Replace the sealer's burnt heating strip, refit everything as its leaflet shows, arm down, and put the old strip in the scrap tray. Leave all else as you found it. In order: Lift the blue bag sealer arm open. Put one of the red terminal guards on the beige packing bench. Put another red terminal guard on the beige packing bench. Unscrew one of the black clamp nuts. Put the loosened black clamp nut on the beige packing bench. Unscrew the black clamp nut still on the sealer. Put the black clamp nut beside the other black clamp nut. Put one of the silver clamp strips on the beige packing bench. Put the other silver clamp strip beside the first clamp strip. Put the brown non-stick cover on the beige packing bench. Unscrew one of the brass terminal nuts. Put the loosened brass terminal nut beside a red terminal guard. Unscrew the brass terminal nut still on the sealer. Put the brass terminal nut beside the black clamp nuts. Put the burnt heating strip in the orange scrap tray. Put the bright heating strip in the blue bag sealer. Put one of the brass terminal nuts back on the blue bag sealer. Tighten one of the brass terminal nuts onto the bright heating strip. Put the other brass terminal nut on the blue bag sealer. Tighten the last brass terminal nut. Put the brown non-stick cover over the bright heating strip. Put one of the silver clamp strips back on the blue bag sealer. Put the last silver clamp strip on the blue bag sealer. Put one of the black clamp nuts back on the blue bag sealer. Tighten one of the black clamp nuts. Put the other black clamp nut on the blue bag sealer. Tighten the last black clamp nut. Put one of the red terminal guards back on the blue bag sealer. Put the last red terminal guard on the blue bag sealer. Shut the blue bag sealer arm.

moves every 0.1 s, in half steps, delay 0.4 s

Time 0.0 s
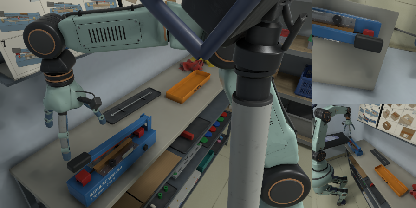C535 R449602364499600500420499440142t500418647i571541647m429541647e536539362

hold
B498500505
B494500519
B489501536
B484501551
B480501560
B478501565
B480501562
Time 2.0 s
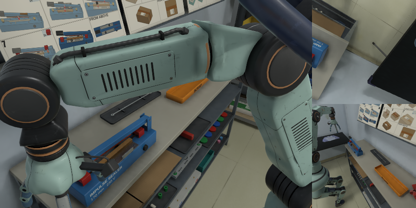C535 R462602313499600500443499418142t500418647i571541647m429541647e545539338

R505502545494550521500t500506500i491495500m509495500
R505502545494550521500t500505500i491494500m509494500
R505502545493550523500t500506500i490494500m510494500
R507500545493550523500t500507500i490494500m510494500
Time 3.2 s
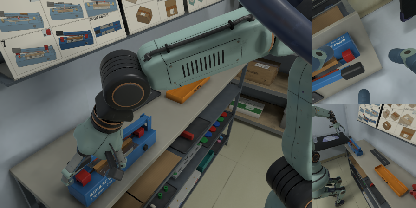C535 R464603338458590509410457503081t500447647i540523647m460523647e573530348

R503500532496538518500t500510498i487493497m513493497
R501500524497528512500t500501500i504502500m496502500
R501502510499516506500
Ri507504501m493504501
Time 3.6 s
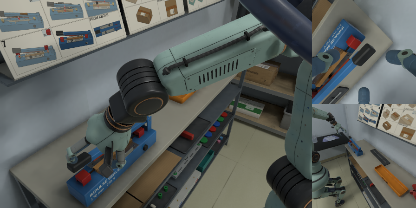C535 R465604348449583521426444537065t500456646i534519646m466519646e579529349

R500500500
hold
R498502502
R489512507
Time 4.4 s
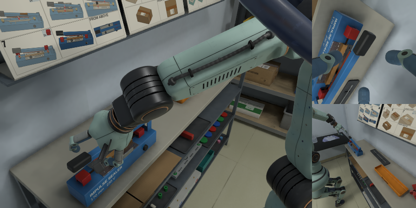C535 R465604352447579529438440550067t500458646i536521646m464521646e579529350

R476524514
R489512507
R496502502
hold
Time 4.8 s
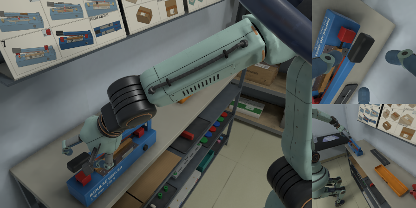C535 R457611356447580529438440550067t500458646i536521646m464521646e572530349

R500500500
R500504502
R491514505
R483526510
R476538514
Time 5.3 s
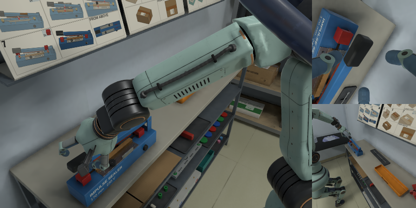C535 R455613358447580529438440550067t500458646i536521646m464521646e568531348

R474542515500500502500
R479536512
R485526508
R491514505500500500500
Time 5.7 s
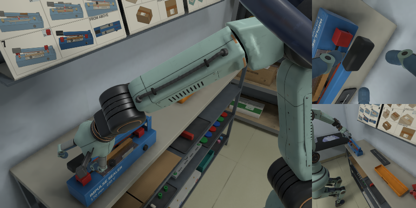C535 R452618359447580529438440550067t500458646i536521646m464521646e565532348

hold
hold
hold
Rt500511500i490494500m510494500
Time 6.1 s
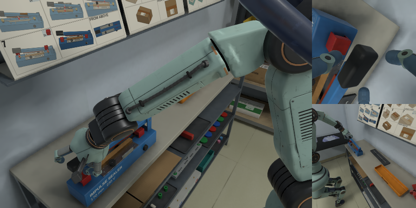C535 R448625362447579529438440550067t500458646i536521646m464521646e558534348

hold
Rt500511500i490494500m510494500
Rt500501500i500500499m500500499
Rt500505498i497498498m503497498
Rt500510496i492494496m508494496
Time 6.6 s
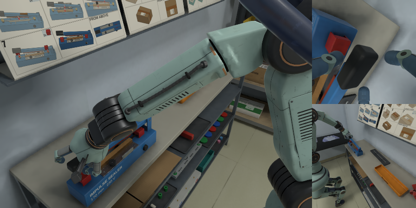C535 R448625362447579529438440550059t500463646i532519646m468519646e557534348

Rt500512496i489493496m511493496
hold
R502486502496500504500t500513497i492494498m508494498
R503466506489500507500i494494498m506494498
R509440513481500512500
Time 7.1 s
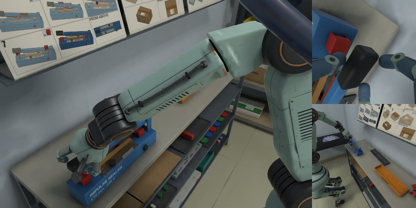C535 R448625362447579529438440550048t500464646i525516645m475516645e557534348

R514420522474500517500
R521408530470500521500
R522404537467500523500t500509498i502499501m498499501
R526408543467500523500t500506499i505501502m494500502
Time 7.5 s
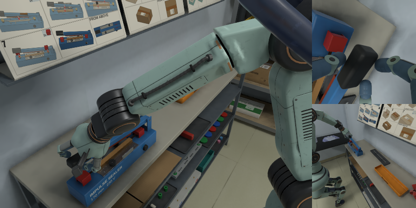C535 R449620363444579525440440554040t500464647i519514643m481514644e560533349

R531408550467500525500
R534412556467500525500i504501501
R536418562467502525500t500506498
R541424565467502525500t500507499i496497499m504498499
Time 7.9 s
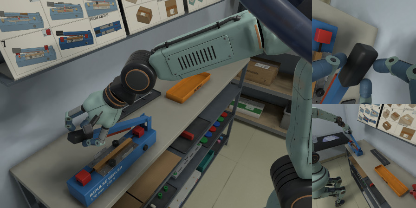C535 R453601368432573508449446567037t500465647i518513644m482513643e575529349

R547428567467500527500t500500501i501500502m499501502
R549434572467500527500t500502502i500500502m500500502
R550442578465500524500t500501500i499499500m501499500
R552454580465500522500t500502500i500500501m500500501
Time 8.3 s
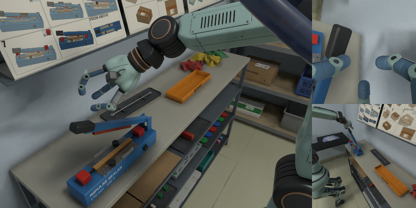C535 R461582380420560491458456579038t500471645i523514645m477513645e585528345

R534474554478500516500
R514492520i501501501m499501501
hold
hold
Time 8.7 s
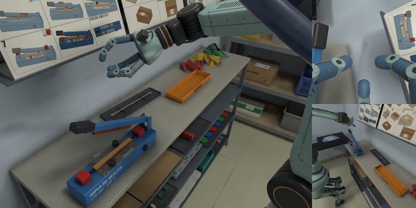C535 R472568395411540479465470589035t500474646i522512646m478512646e582528342

hold
R494510485509500495500t500493501i506503500m494503500
R486524464517500488500t500484501i514508500m486508500
R478538443526500481500t500485500
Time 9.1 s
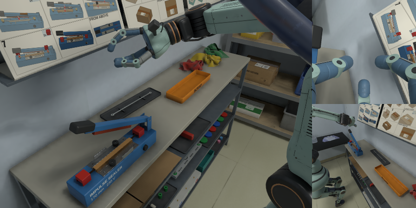C535 R475566400409534476466474590036t500474646i522513647m477513647e579528344

R473544431533500475500
R472550427535500472500
R472550425537500472500
R474550427537500474500
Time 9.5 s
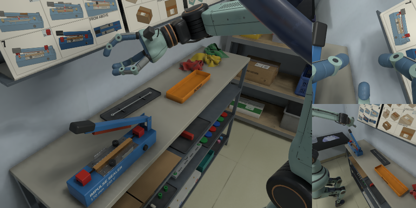C535 R473570395411541480465468588054t500465647i530517647m470517647e581528342

R475546431535500476500
R478534445528500481500
R484524464519500488500
R494512483509500493500
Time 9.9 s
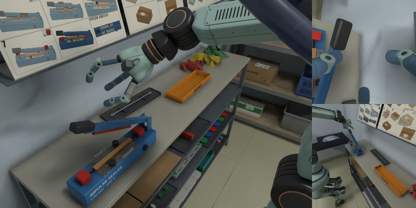C535 R467581379422562494457454577068t500458646i536521647m464521647e589527341

R498504496
R500500500
hold
R500502500
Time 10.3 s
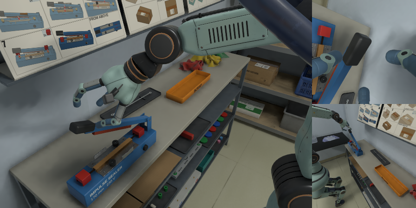C535 R463588369430571506451446568068t500458646i536521647m464521647e590528346

R490514501
R478526502
R468536503
R466540502502500500500
R472534501
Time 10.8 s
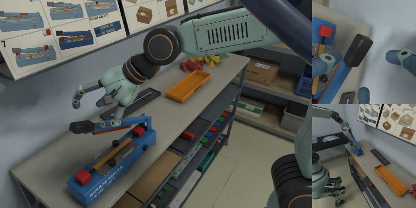C535 R463588369430571506451446568068t500458646i536521647m464521647e589528346

R478524502
R488512501
hold
hold
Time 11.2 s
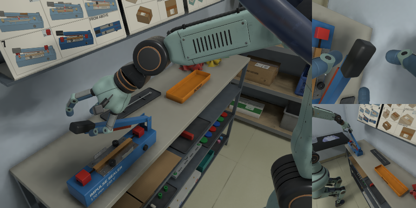C535 R457595369430571506451446568068t500458646i536521647m464521647e582528348

hold
Rt500506500i494497499m506497499
Rt500512500i489494499m511494499
Rt500512500i489494500m511494500
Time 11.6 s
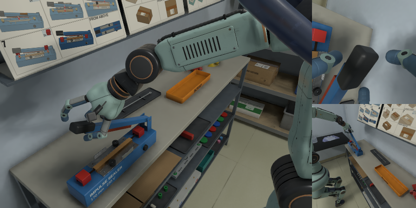C535 R453599369430571507451445568068t500458646i536521647m464521647e578529349

Rt500502500i490494500m510494500
Rt500504499i497498499m503498499
Rt500512496i489492495m511492495
Rt500521493i481488490m519488490
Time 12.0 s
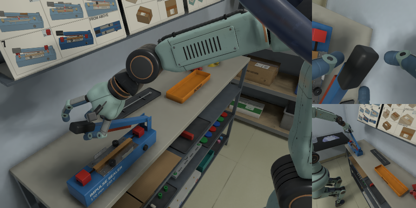C535 R454599369430571507451445568058t500463647i532519647m468519646e578529349

Rt500522492i480487489m520487489
R502496502t500525491i483486491m517486491
R509482511494500503500
R514466522485498508500i494490496m506490496
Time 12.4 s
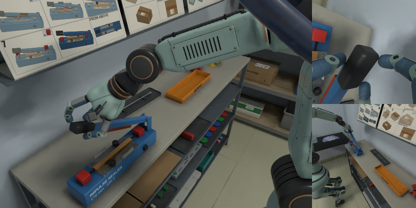C535 R454599369430571507451445568048t500464647i525516646m475516646e578529349

R523448533478498514500m506490496
R531436546474500517500
R538428556470500519500
R543428565467498523500
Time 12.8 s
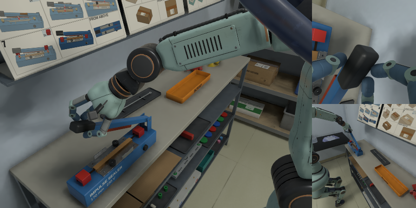C535 R454597370429571506452446569030t500465647i511513640m489513640e579529348

R549432572465498524500
R550436578465500524500
R552444580467500523500
R556452582467498523500
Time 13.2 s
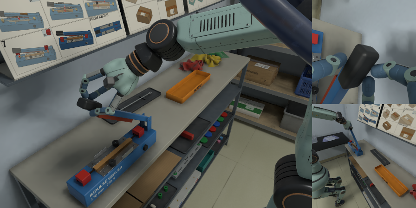C535 R460584378421561493458454578030t500465647i510513640m490513640e585528344

R557460585467498523500
R559466587467500525500
R561476589467500525500
R561484591467498525500
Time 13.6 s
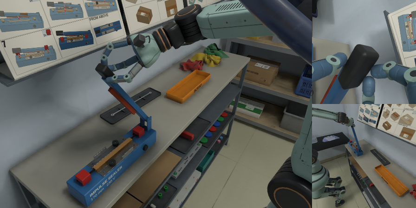C535 R471570393411542480465468588029t500465647i510513640m490514640e582528342

R561492589467498523500
R561500589467498523500
R554506580469498523500
R547510569474498519500
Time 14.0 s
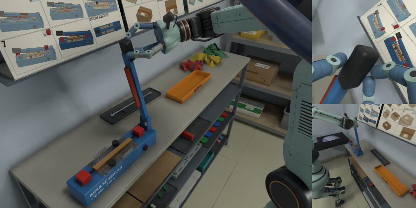C535 R484562411406519473470485594029t500465647i509514640m491514640e575530351

R537510552480498516500
R524508537487500511500
R512504519493500505500
hold
